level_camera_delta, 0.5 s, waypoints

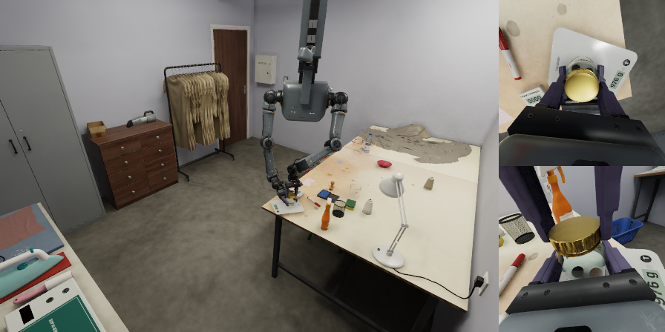R 317 1063 1488, 48 21 -85, -87 0 -49, 74. L 311 1006 1497, 1 100 0, -96 1 -29, 60. Base. Camera 1125, 0 46 89, 100 -1 0

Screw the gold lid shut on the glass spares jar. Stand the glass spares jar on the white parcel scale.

R500500501500502500490 L500500500501521500490 B500500500
